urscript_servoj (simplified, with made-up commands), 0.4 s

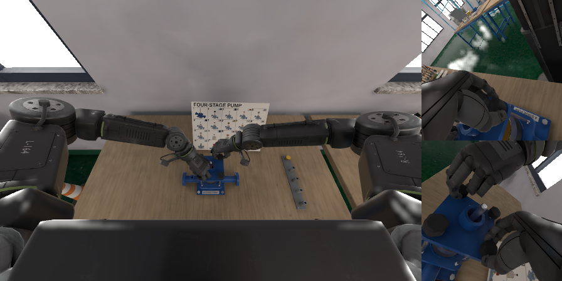R joints 76 42 -110 114 62 -31 6, 398 -43 1024, 0 0 -100, 25 97 0, 20, tips 9 23 104, 21 54 104, 6 57 105, -8 36 47, -19 35 43. L joints 82 36 -118 114 105 -39 -63, 317 43 1026, 0 -1 -100, 56 83 0, 19, tips 19 -25 104, 20 -57 105, 3 -55 104, -8 -36 47, -19 -36 43. Torso joints 932. Base. Head 0 57. Camera 124 -1 1589, 54 0 -84, 0 -100 0
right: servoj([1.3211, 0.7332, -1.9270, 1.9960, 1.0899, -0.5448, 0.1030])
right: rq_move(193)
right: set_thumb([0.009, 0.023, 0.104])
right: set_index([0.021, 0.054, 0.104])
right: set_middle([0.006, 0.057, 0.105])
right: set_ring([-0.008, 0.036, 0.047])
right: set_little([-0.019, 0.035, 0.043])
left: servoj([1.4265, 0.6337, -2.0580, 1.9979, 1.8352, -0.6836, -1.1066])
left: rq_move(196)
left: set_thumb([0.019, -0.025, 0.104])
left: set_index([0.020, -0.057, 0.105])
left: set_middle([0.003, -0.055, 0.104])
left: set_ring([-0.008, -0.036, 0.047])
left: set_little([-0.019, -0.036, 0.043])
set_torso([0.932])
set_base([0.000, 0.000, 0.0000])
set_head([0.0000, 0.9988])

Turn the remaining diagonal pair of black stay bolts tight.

right: servoj([1.3070, 0.7412, -1.9120, 2.0057, 1.0510, -0.5578, 0.1499])
right: rq_move(239)
right: set_thumb([0.020, 0.051, 0.092])
right: set_index([0.018, 0.042, 0.100])
right: set_middle([0.004, 0.042, 0.099])
right: set_little([-0.018, 0.036, 0.043])
left: servoj([1.4214, 0.6222, -2.0505, 1.9859, 1.8518, -0.7120, -1.1456])
left: rq_move(242)
left: set_thumb([0.010, -0.053, 0.091])
left: set_index([0.018, -0.041, 0.100])
left: set_middle([0.005, -0.043, 0.099])
left: set_little([-0.018, -0.036, 0.043])
